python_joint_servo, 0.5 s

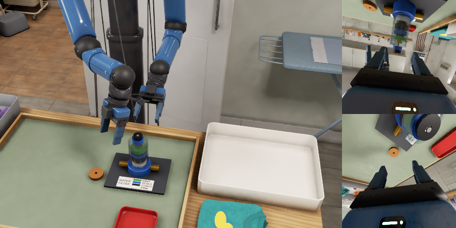R joints -31 33 74 -19 -103 77, 593 12 199, 21 -24 -95, 77 64 1, 70. L joints -12 -25 117 1 -21 -1, 479 130 186, 92 -20 -34, 21 98 -1, 70. Torso joints 832. Base. Camera 1611 207 1134, -77 1 -64, 0 100 1
right.servo_j([-0.541, 0.577, 1.295, -0.324, -1.799, 1.336])
right.gripper.move(0.070)
left.servo_j([-0.210, -0.439, 2.035, 0.019, -0.375, -0.013])
left.gripper.move(0.070)
torso.move(0.832)
base.move(0.000, 0.000, 0.000)

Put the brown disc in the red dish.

right.servo_j([-0.368, 0.186, 1.576, -0.200, -1.185, 0.359])
left.servo_j([-0.208, -0.438, 2.034, 0.022, -0.375, -0.017])
